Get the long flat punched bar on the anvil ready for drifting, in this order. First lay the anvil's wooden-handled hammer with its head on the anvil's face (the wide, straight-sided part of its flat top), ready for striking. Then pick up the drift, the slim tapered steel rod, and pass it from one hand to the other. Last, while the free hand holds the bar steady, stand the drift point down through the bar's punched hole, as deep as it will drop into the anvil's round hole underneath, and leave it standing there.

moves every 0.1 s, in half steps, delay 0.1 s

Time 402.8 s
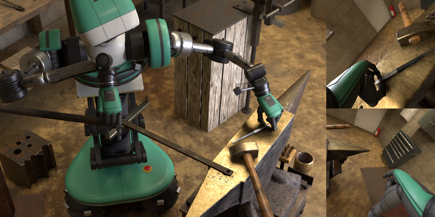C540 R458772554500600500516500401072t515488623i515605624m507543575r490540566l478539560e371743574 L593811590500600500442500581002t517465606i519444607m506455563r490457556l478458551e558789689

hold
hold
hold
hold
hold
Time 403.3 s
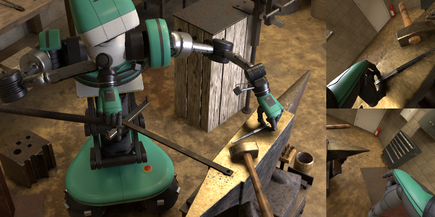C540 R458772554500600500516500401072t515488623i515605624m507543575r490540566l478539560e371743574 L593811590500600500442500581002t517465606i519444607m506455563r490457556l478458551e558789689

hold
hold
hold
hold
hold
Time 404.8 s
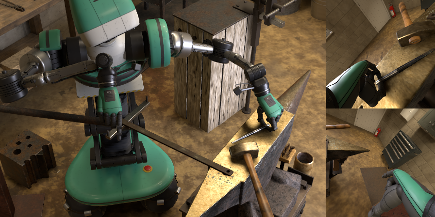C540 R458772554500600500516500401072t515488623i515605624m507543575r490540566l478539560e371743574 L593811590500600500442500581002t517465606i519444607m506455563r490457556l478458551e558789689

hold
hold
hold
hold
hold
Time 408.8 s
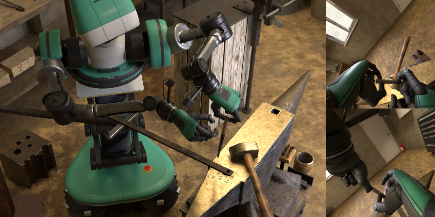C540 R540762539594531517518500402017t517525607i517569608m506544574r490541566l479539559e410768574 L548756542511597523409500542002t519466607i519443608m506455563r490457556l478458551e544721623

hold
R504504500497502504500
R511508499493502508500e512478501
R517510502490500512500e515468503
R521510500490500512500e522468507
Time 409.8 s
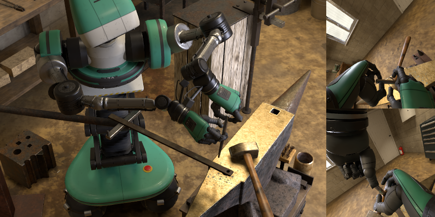C540 R548767539590542513517493402017t517525607i517569608m506544574r490541566l479539559e418758577 L548756542511597523409500542002t519466607i519443608m506455563r490457556l478458551e544721623

Re503498501
hold
hold
hold
hold
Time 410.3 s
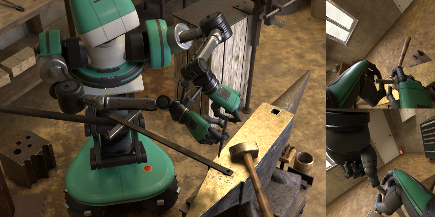C540 R548768539590542513517493402017t517525607i517569608m506544574r490541566l479539559e419758577 L548756542511597523409500542002t519466607i519443608m506455563r490457556l478458551e544721623

hold
hold
Rt501505500i501495500
hold
Ri501495500
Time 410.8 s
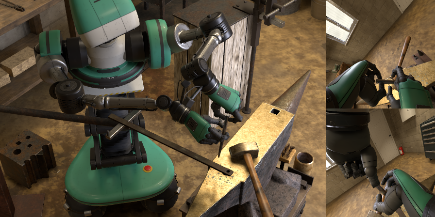C540 R548768539590542513517493402012t517528607i518566608m506544574r490541566l479539559e419758577 L548756542511597523409500542002t519466607i519443608m506455563r490457556l478458551e544721623

Ri500495500
Rt500501500i500495500
Rt500501500i500495500
Rt500503500i501495500
Rt500504500i501495500
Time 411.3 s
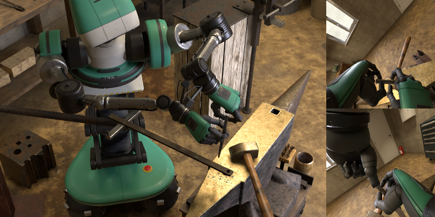C540 R548768539590542513517493402005t518531607i518559608m506544574r490541566l479539559e419758577 L548756542511597523409500542002t519466607i519443608m506455563r490457556l478458551e544721623

Rt500504500i501494500
Rt500500499i500499499
R499498503t500503498i500496497m500500499r500500499l500500499
Rt501508495i502492494m500500497r500500497l500500497
Rt501511495i502490494l501500497
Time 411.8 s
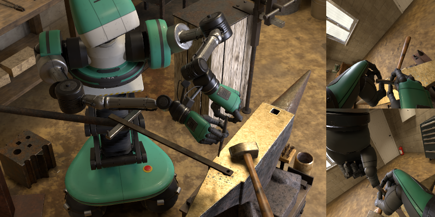C540 R548768539590542513517493402002t518533606i519557608m506544573r490541565l478539558e419758577 L548756542511597523409500542002t518466607i519443608m506455563r490457556l478458551e544721623

Rt501509495m500500497r500500497
Rt501510495i501489494m500500497r500500497l501501498
Rt501510496m500500497l501501498
Rm500500497r500500497l500500498
Rm500500497r500500497l500500498
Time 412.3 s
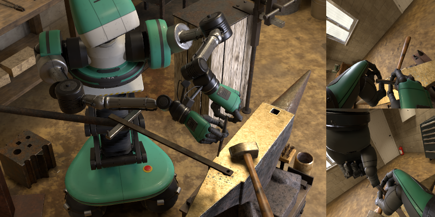C540 R548768539590542513517493402001t518534606i518556608m506544569r490540561l479540555e419758577 L548756542511597523409500542002t518466607i519443608m506455563r490457556l478458551e544721623

hold
Rm500500497r500501497l500501498 Lt500496498i500505497
Lt501500500i500501500
Rm500500497l500501498 Lt500501500i500499500
Rm500501498r499501498 Lt500502500i500498500
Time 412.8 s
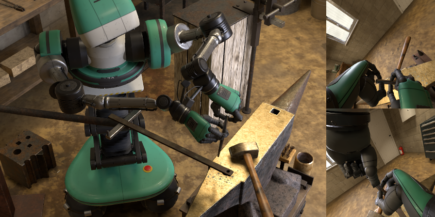C540 R548768539590542513517493402001t517534606i519556608m506544565r490541557l479541552e419758577 L548756542511597523409500542003t519467607i519443609m506455563r490457556l478458551e544721623

Lt500503500i500497499
Lt500503501i500497500
Lt499508501i499491500m500501504r500502504l500501503
Lt499507499i499490500m500502507
Lm500502507r500502507l501502506
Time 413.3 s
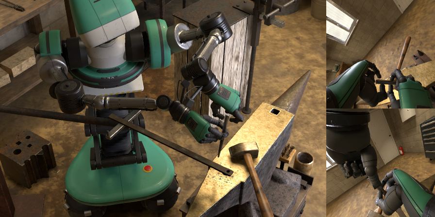C540 R548768539590542513517493402001t517534606i519556608m506545563r490542556l478541551e419758577 L548756542511597523409500542015t518474607i518434608m506456566r490459558l478459553e544721623

Li499496500m500501507r500501505
Lt499500500i499499500m500500505r500500504l500500503
Lr500500502l500500502
Lr500500502l500500502
Lr500500502
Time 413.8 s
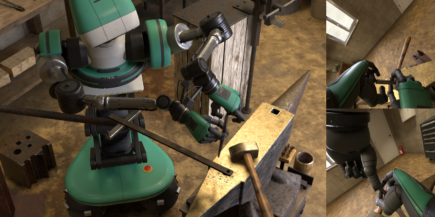C540 R548768539590542513517493402001t517534606i519556608m506545563r490542556l478541551e419758577 L548756542511597523409500542018t517476606i517430608m506457574r490459564l478460558e544721623

L496490502
L491476500r500500501
L487464505500498504500m500500501
L484462513497492511500
L485474524494484519500
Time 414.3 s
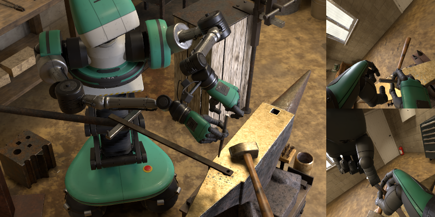C540 R548767539590542513517493402001t517534606i519556608m506545563r490542556l478541551e419758577 L545750543507597522408497540018t517476606i517430608m506457574r490460566l478460559e542719623

L490496532493480524500e525512516
R500498500 L494512535492478527500
L495518537493478529500
L492518536493478529500e529508537
L492518536492478527500e525502543
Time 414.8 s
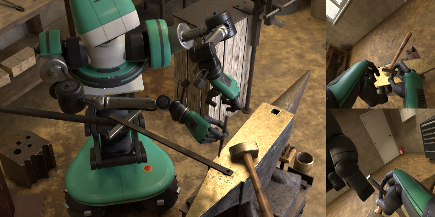C540 R548768539590542513517493402001t517534606i519556608m506545563r490542556l478541551e419758577 L542752552479597514406476522018t517476606i517430608m506457575r490460566l478460559e550723631

R502502499501500497500 L493518538492478527500e526504545
R507508492504500495500 L493518538493478529500e527510547
R511514487506500494500 L493518538493478529500e528512548
R515518485505500493500 L493520538492478527500e528518548
R515518485505500493500 L490518537492478527500e530530547
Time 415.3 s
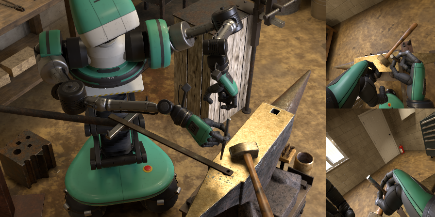C540 R550770537592537514517496402001t517534606i519556608m506545563r490542556l478541551e421760578 L539757561453588499412453506018t517476606i517430608m506457575r490460566l478460559e557725644

R515520485507500492500 L493520538493478529500
R512516484507500492500 L493518538493478529500
R511514487505502493500 L493520538492478527500
R507508492503502496500 L492522536492478527500
L490528532493478529500
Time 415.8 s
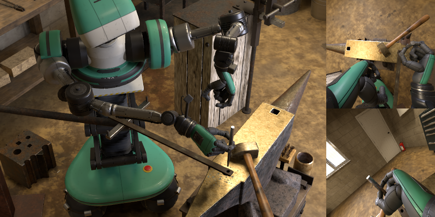C540 R554775533594531516517500401001t517534606i519556608m506545563r490542556l478541551e426764581 L536763570434572480427432493018t517476606i517430608m506457575r490460566l478460559e566739657

L487542523493478529500
L485564510492478527500
L484582500492478527500
L482592492492480527500
L483596489492480527500
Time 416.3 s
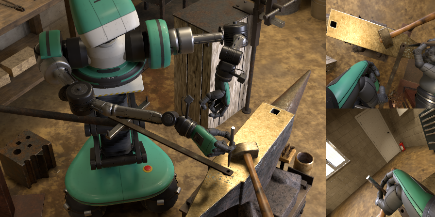C540 R554775533594531516516500401001t517534606i519556608m506545563r490542556l478541551e426764581 L532780571424551460450415487018t517476606i517430608m506457575r490460566l478460559e569759668

L481594490492478527500
L481590490494478526500e492550532
L484584491493480524500e491536530
L485576492493482522500
L487566493496484518500
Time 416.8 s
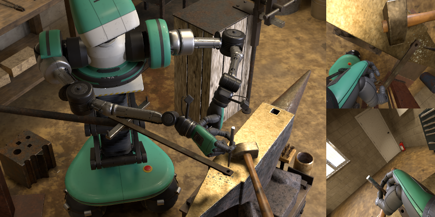C540 R554775533594531516516500401001t517534606i519556608m506545563r490542556l478541551e426764581 L527803568423529443475404486018t517476606i517430608m506457575r490460566l478460559e567772676

L489550492496488514500
L491540496497492511500
L495524498497494506500
L500510500
L500502500
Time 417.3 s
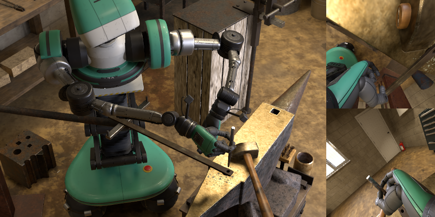C540 R554774533594531516516500401001t517534606i519556608m506545563r490542556l478541551e426764581 L526812566425520437484402487018t517476606i517430608m506457575r490460566l478460559e566775678

L500500500500500500500
hold
L490496494
L474492482
L463492470501500502500
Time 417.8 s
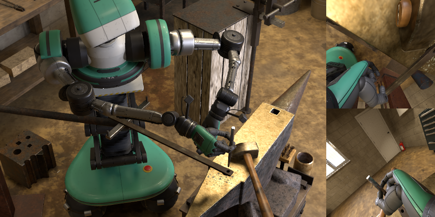C540 R554774533594531516516500401001t517534606i519556608m506545563r490542556l478541551e426764581 L523812564425520437484402487018t517476606i517430608m506457575r490460566l478460559e567772676

L459494465
L463496470
L473498478
L482498487
hold
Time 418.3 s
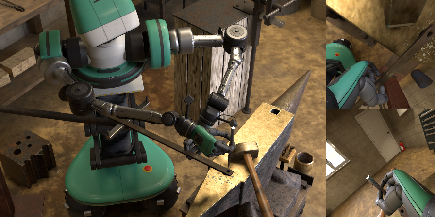C540 R554775533594531516516500401001t517534606i519556608m506545563r490542556l478541551e426764581 L515811557425520437485402487018t517476606i517430608m506457574r490460566l478460559e569759665

hold
L500500500
hold
Lt501495500i501505500
hold
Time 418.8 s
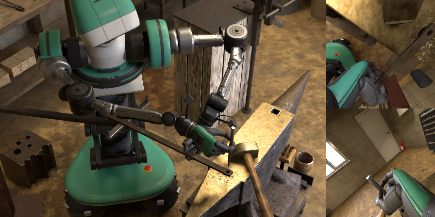C540 R554775533594531516516500401001t517534606i519556608m506545563r490542556l478541551e426764581 L515811557425520437485402487017t517475607i517431608m506457574r490460566l478460559e569759664

Li501505500
Li500505500
Lt500499500i500505500
Lt500498500i500505500
Lt500497500i501505500
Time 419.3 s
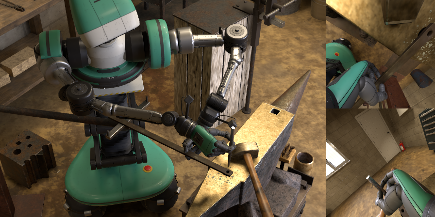C540 R554775533594531516516500401001t517534606i519556608m506545563r490542556l478541551e426764581 L515811557425520437485402487007t518470607i518439608m506457574r490460566l478460559e569759664

Lt500496500i501505500
Lt500496500i501505500
Lt500496500i500505500
Lt500501500i500505500
Lt500499499i500501499m500500499
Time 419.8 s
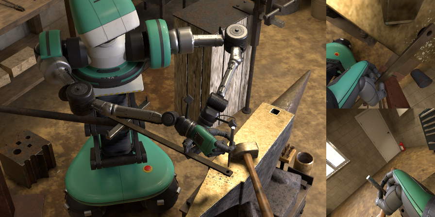C540 R554774533594531516516500401001t517534606i519556608m506545563r490542556l478541551e426764581 L515811557425520437485402487001t518467607i519446609m506457575r490460566l478460559e569759664

Rt503510495m500500499r500501500 Lt501496497i501503497m500500497r500500497l501500498
hold
Lt501494497i501504498m500500497l501500497
Lm500500497r500500497
Lt500495498m500500497l500500498
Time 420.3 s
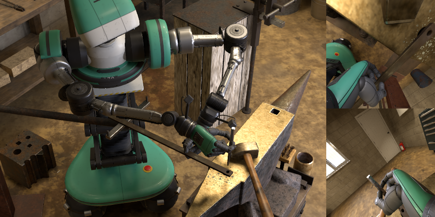C540 R554774533594531516516500401001t518534606i519556608m506545562r490542556l478541551e426764581 L515811557425520437485402487000t518466607i519446608m507457571r490460563l479460556e569759664

Lm500500497r500500497l500500498
Lm500500497r500500497l500500498
R500504500
R500512500496500497500 Lt500495497m500500497r500499497l500499498
R498518501
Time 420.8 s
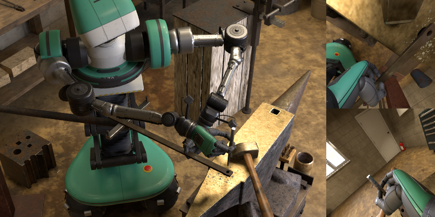C540 R554776533594530515516499401001t518534606i519556608m506545562r490543556l478541551e426765581 L515811557425520437485402487000t518466607i519446608m507456566r490460559l479460554e569759664

R497518499496500497500 Lm500500497l500499498
R497516499496500497500
R497514499 Lm500499498r499499499l500499499
R500508500
hold
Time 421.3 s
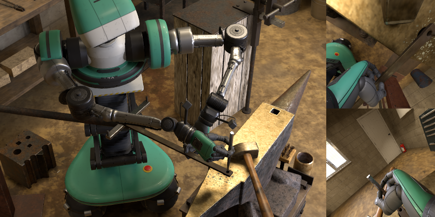C540 R553780533594529515516496401001t518534606i519556608m506545562r490543556l478541551e426769581 L515811557425520437485402487000t518466607i519446608m507456563r490458557l478459551e569759664

Lr500499499
hold
hold
R498500501
R497500499
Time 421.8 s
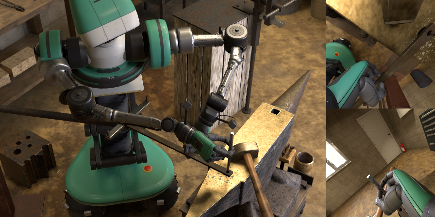C540 R553780533594529515517496401001t518534606i519556608m506545562r490543556l478541551e426770582 L515811557425520437485402487000t518466607i519446608m507455563r490457556l478458551e569759664

R498504496
R499508498
R501510502
R500510500
R500510500
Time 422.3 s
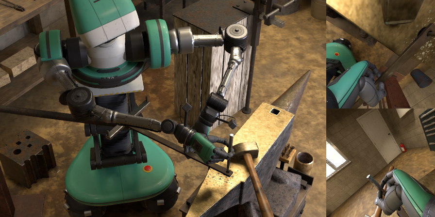C540 R553783532594529515516496401001t518534606i519556608m506545562r490543556l478541551e426771582 L515811557425520437485402487000t518466607i519446608m507455563r490457556l478458551e569759664

R500510500
R500508500
R498510501t500509496i502489494
R498510501
R500510500
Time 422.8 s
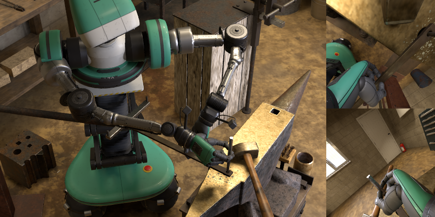C540 R553786533594529515516497401001t518534606i519556608m506545562r490543556l478541551e426773582 L515811557425520437485402487000t518466607i519446608m507455563r490457556l478458551e569759664

R500510500
R500510500
R500510500
R500510500
R500510500
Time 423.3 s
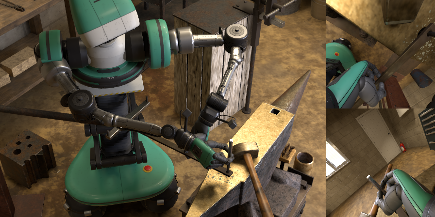C540 R553789533594529515517497401001t518534606i519556608m506545562r490543556l478541551e426775583 L515811557425520437485402487000t518466607i519446608m507455563r490457556l478458551e569759664

R500510500
R500510500
R500510500
R500510500
R498512501
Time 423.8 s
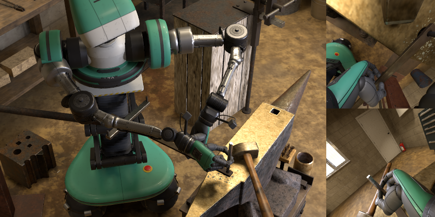C540 R553792532594530515516497401001t518534606i519556608m506545562r490543556l478541551e427776584 L515811557425520437485402487000t518466607i519446608m507455563r490457556l478458551e569759664

R498510501
R500510500
R500510500
R500512500
R500510500
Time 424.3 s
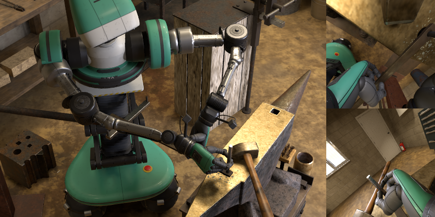C540 R553795533594530515517496401001t518534606i519556608m506545562r490543556l478541551e427779584 L515811557425520437485402487000t518466607i519446608m507455563r490457556l478458551e569759664

R500510500
R500510500
R500510500
R500510500
R500500500 L500500500
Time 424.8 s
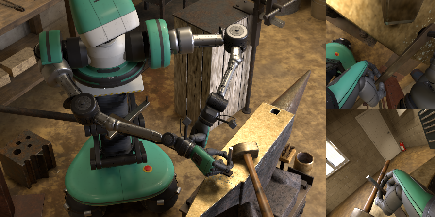C540 R553797533594529515517496401001t518534606i519556608m506545562r490543556l478541551e428780585 L515811557425520437485402487000t518466607i519446608m507455563r490457556l478458551e569759664

R499498498500500500500
hold
hold
hold
hold
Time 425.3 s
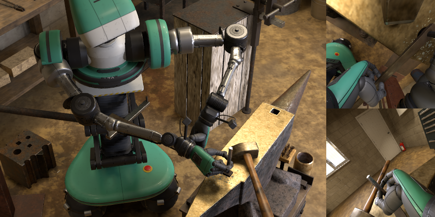C540 R553797533594529515517496401001t518534606i519556608m506545562r490543556l478541551e427780585 L515811557425520437485402487000t518466607i519446608m507455563r490457556l478458551e569759664

Rt501508496i502490494
Rt501504498i501495497
Rt500499500i500500501
Ri500501500
Rt500498500i500501500
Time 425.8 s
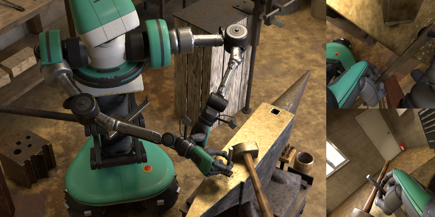C540 R553797533594529515517496401003t518533606i518558609m506545562r490543556l478541551e427780585 L515811557425520437485402487000t518466607i519446608m507455563r490457556l478458551e569759664

Rt500498500i500502499
Rt500496500i500504499
Rt499490500i499512499m500499505r500499502l500500503
Rt499491501m500499506r500498506l500499503
Rt499496500i499507500m500500506r500500505l501498506
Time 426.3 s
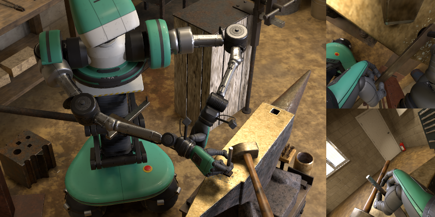C540 R553797533594529515517496401017t517524606i518568608m506544566r490541558l478541553e427780585 L515811557425520437485402487000t518466607i519446608m507455563r490457556l478458551e569759664

Rm500500506r500499503
Rm500500506r500500502l500500503
Rr500500502l500500502
Rr500500502l500500502
Rr500500502
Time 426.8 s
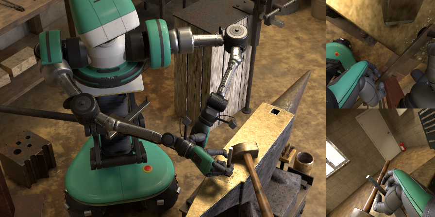C540 R553797533594529515517496401017t517524606i517570608m506544574r490541563l478539558e427780585 L515811557425520437485402487000t518466607i519446608m507455563r490457556l478458551e569759664

Rr500500502 Lt501496498
R490494498r500500502 Lt500498499i500502499
R475488495 Lt500501500i500499500
R458476493r500499501
R444464494 Lt500502500i500498500
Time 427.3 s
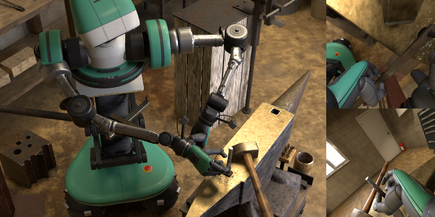C540 R548795532594530515517496401017t517524606i517570608m506544574r490541566l478539559e421780581 L515811557425520437485402487002t518467607i519445608m507455563r490457556l478458551e569759664

R438446495 Lt500503500i500498500
R435432497 Lt500505501i500496500
R438428499 L509498509t499509501i498488500m500501505r500500503l500501501
R443432499 L522498520t499509501i498487500m500500506r500501504l501502505
R450438500 L536492533t499504500m500499507r500502507l500501504
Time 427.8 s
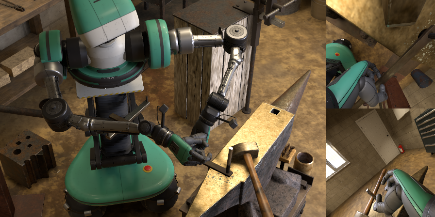C540 R532778530595529515516496401017t517524606i517570608m506544574r490540566l478539559e402774573 L517811559425520437485402486016t517476608i518435608m507456567r490458558l478459553e569763668

R457446500 L546484543t500500499m500500506r500501504l500501503
R466456500 L543468550m500501505r500500504l500500502
R472466499 L531448549t500499499r500500502
R481480499 L522442545m500500502r500500502l501500502
L516446539r500500502
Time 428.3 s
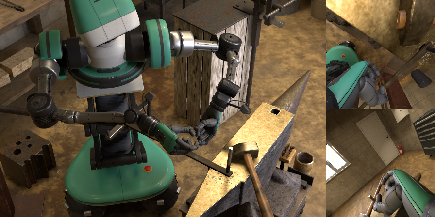C540 R523767530594529515517496401017t517524606i517570608m506544574r490540566l478539559e393768570 L526801571425520437485402487018t517476607i517430608m507457573r490459564l478460557e563781682

L513456532500500500500r500500502l500500502
L511464524
L506476515r500501501
Ll501501501
hold
